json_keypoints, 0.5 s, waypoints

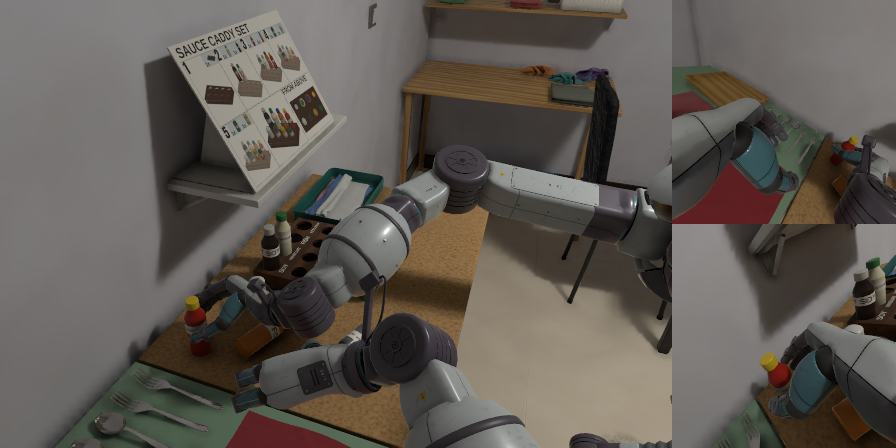R 1000 205 79, 71 47 -52, 55 -84 0, 63, tips 22 17 153, 30 99 155, 6 100 155. L 754 345 180, 54 -46 -70, -64 -77 0, 61, tips 21 -17 154, 30 -98 155, 6 -98 154. Base. Camera 487 792 768, 30 -79 -53, -94 -35 0
{"right": {"points": [914.6, 149.0, 141.4, 977.5, 239.7, 78.8, 1022.8, 170.7, 78.8], "thumb": [21.7, 16.5, 152.8], "index": [29.8, 99.2, 154.8], "middle": [6.1, 99.8, 154.7]}, "left": {"points": [689.1, 400.1, 264.7, 728.7, 314.5, 180.3, 780.2, 376.4, 180.1], "thumb": [21.1, -17.2, 153.5], "index": [30.3, -98.2, 154.8], "middle": [5.5, -98.1, 154.5]}, "base": [0.0, 0.0, 0.000]}

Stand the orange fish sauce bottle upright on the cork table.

{"right": {"points": [887.3, 131.7, 152.0, 950.0, 222.6, 89.4, 995.6, 153.1, 89.3], "thumb": [21.8, 16.2, 152.8], "index": [29.7, 99.4, 154.8], "middle": [6.1, 99.9, 154.7]}, "left": {"points": [689.1, 400.1, 264.7, 728.4, 314.2, 180.3, 780.5, 376.8, 180.1], "thumb": [21.1, -17.3, 153.5], "index": [30.3, -99.3, 154.8], "middle": [5.5, -99.1, 154.5]}, "base": [0.0, -0.1, 0.000]}
